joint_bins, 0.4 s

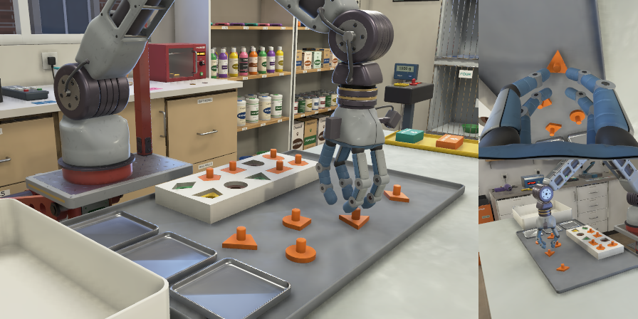R joints -6 38 86 0 56 25, 924 71 54, 0 0 -100, 95 -32 0, 23, tips 18 -20 146, 18 20 146, -18 19 147, -18 -19 146. Torso joints 356. Base. Camera 1270 -583 318, -64 72 -27, 74 67 1

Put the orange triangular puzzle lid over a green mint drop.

128 130 132 128 122 129 48 128 128 128 128 128 128 128 128 128 128 128 128 128 128 128 128
